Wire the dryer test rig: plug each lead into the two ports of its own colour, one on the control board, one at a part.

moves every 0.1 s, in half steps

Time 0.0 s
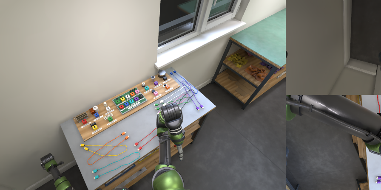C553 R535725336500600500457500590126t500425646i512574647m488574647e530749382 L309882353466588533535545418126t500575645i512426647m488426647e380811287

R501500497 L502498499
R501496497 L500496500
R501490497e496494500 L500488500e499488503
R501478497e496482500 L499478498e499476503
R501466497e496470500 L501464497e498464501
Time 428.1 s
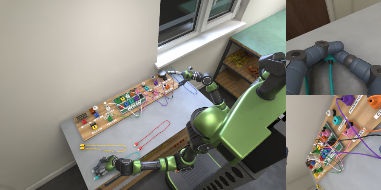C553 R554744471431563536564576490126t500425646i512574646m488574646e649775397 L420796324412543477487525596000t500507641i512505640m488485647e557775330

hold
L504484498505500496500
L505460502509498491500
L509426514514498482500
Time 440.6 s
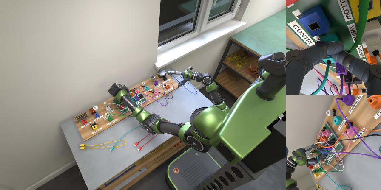C553 R554744471431563536564576490126t500425646i512574646m488574646e649775397 L469785454538593500492503600000t500507641i512503640m488482648e512746378

L501504497t500517505i500476507m500498499
Lt500517505i500481505m500497499
Lt500512502i500489502
Lt500508501
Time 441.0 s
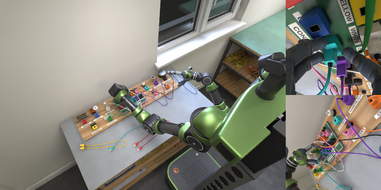C553 R554744471431563536564576490126t500425646i512574646m488574646e649775397 L469786454538593500492503600025t500524646i512482646m488480647e512746377

hold
L502498499
Lt500501500
L501498497i500498501m500501500
Lt500499500
L501496497t500499500
L501496497t500498500i500497501
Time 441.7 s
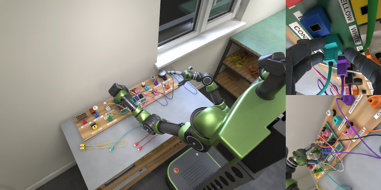C553 R554744471431563536564576490126t500425646i512574646m488574646e649775397 L469786454537593500492503600026t500524646i512480647m488480646e512746377

L503494496
L503494496t500498500
L504494494
L505494496i500500499
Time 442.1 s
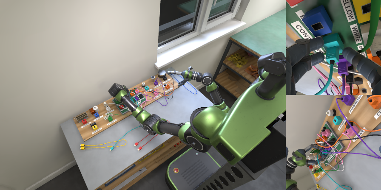C553 R554744471431563536564576490126t500425646i512574646m488574646e649775397 L469785453537593500492503600025t500522646i512478647m488480646e512747377

Lt500499500i500501499
hold
Li500501500
hold
hold
hold
L501498497
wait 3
L499492498
